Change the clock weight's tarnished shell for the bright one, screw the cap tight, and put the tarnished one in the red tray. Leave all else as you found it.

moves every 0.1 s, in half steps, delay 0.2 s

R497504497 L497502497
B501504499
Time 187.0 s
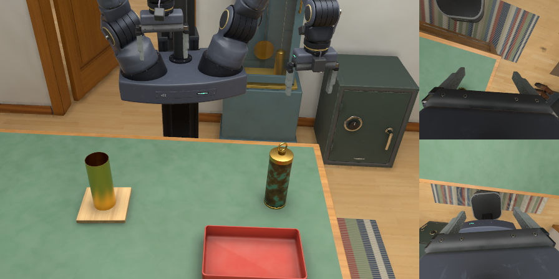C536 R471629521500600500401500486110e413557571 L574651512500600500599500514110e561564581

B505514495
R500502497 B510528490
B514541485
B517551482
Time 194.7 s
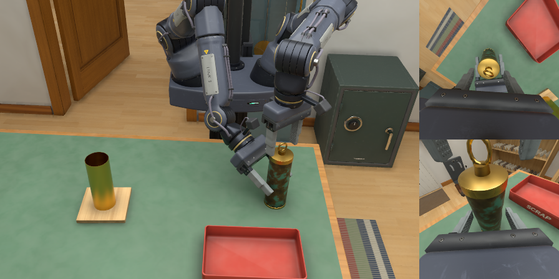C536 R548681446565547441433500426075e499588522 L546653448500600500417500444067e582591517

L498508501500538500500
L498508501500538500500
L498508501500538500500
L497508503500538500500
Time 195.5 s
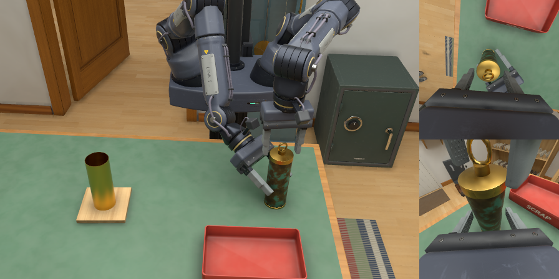C536 R548681446565547441433500426075e499588522 L546656448500600500400500495067e584593516

L497508503500538500500
L500508503500538500500
L498508501500536500500e512516492
L497508503500534500500e527536485
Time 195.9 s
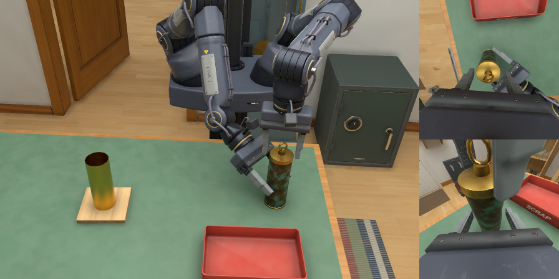C536 R548681446565547441433500426075e499588522 L546658448500600500403500523067e585594516

L497506503500520500500e524534485
hold
hold
hold
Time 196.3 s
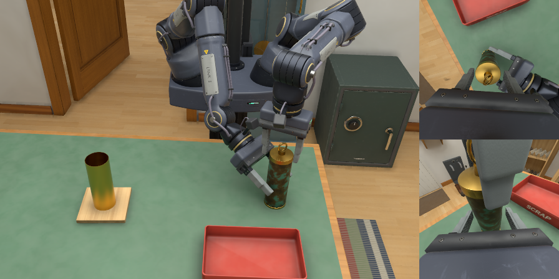C536 R548681446565547441433500426075e499588522 L546659448500600501410500544067e589600513

R498500501499500498474 L498500501499500498460
L498500501499500498460
R498502501500500500500 L498500501500500500460
hold
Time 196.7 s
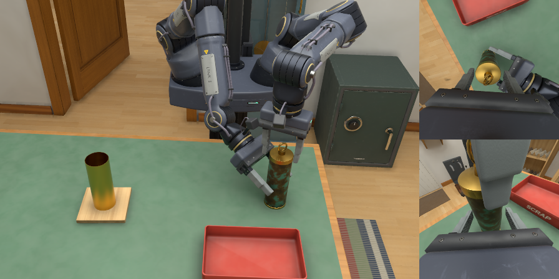C536 R548681446566547441433500426075e499588522 L546659448500600500410500544067e589600513

hold
L497502503500500500460
L495502504500494500490
L495502504500456500490
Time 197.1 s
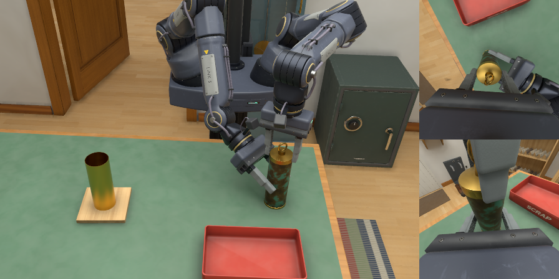C536 R549681446566547441433500426055e499588522 L546659448500600500410500544056e589600513

L495502504500414500490
L495502504500390500500
L495502504500386500500e491490505
L495502504500384500500
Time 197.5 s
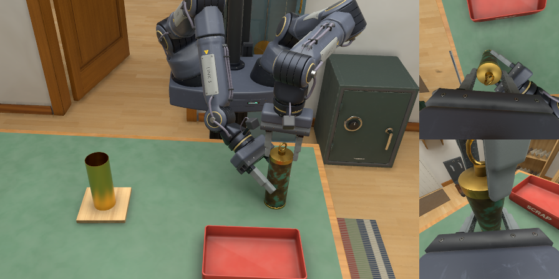C536 R548681446566547441433500426055e499588522 L546659448500600500401500515055e588599514

L495500504500384500500
L495500504500384500500
L495500504500384500500
L495500504500384500500e490490503
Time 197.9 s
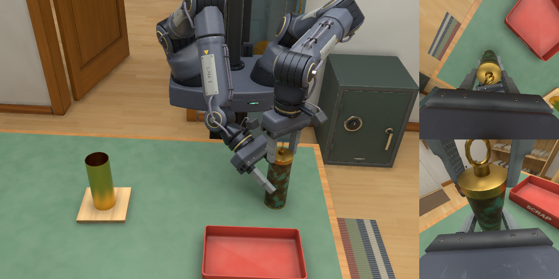C536 R548681446566547441433500426055e499588522 L546659448500600500420500440055e587596515

L494500502500386500500
L494500502500384500500
L494500502500384500500
L494500502500384500500
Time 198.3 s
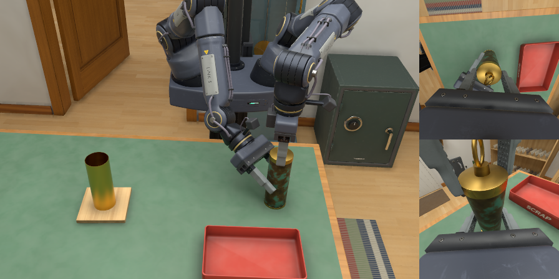C536 R548681446566547441433500426055e499588522 L546659448500600500489500401055e585594516

L494500502500386500500
L494500502500386500500e488492505
L494500502500384500500
L494500502500384500500
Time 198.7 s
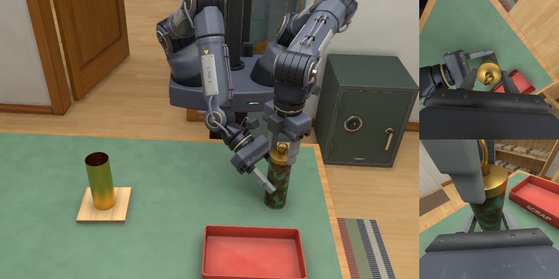C536 R548681446566547441433500426055e499588522 L546659448500600500564500423055e582592517

L494500502499384498500
L494500502499384498500
L496500501497386500500
L496500501499384498500
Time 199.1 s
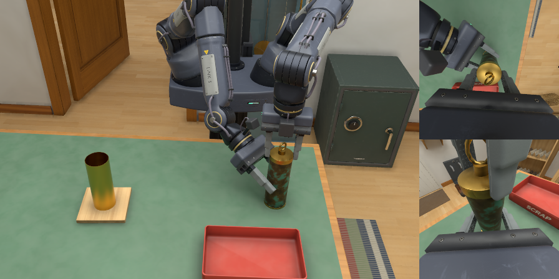C536 R548681446566547441433500426055e499588522 L546659448500600501600500495055e579590518

L496500501499384498500
L496500501499386498500e485494504
L497500503500386500500
L497500503500384500500
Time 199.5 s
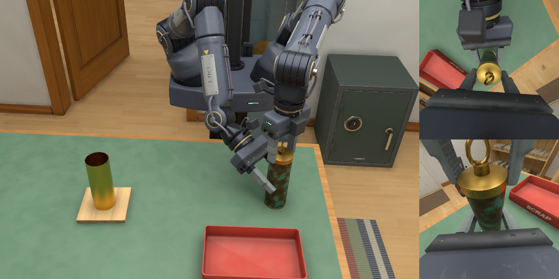C536 R548681446566547441433500426055e499588522 L546659448500600500573500568055e575588520

L497500503500386500500
L495500504500386500500
L495500504500386500500
L495500504500384500500
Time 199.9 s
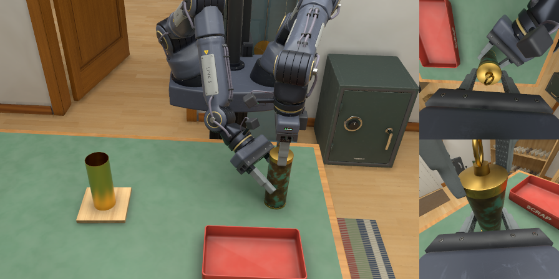C536 R548681446566547441433500426055e499588522 L546659448500600500500500600055e572586521

L495500504500392500500
L495500504500416500500
L495500504500446500500
L495500504500460500500
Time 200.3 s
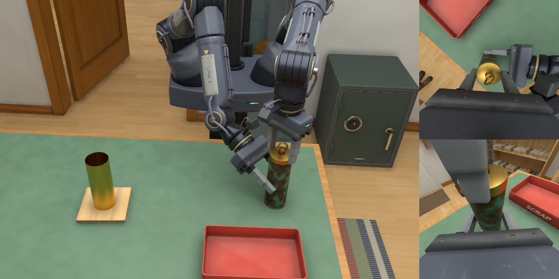C536 R548681446566547441433500426055e499588522 L546659448500600500428500569055e568585522

L495500504500462500500e481500503
L495502504502462499500e450502509
L495502504502466499500e427506512
L495500504500478500500e441506511
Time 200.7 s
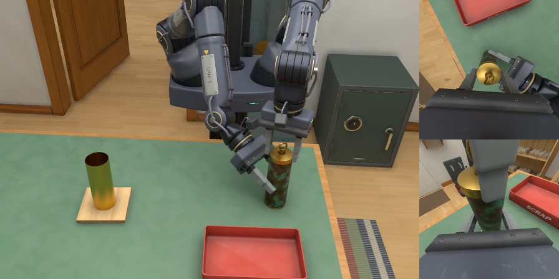C536 R548681446566547441433500426055e499588522 L546659448500600500408500540055e565585523

hold
hold
hold
L497500503500500500500
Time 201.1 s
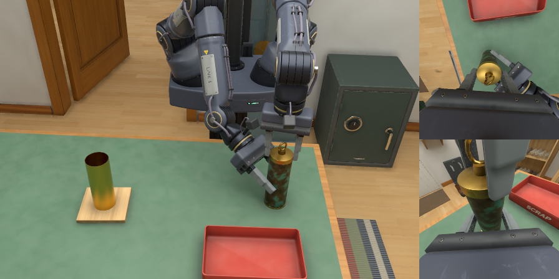C536 R548681446566547441433500426055e499588522 L546659448500600500403500524055e555586525

hold
hold
hold
L497500503500500500500
hold
hold
hold
L497500503500500500511
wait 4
